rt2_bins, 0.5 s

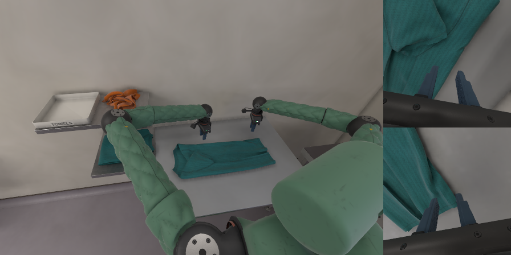R 849 -253 124, -3 0 -100, 98 -21 -3, 31. L 791 110 136, 3 0 -100, 96 28 3, 33. Base. Camera -26 284 966, 73 -9 -67, -10 -99 2

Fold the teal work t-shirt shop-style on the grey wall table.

0 121 116 124 125 132 72 175 93 46 126 124 120 179 178 128 128 128
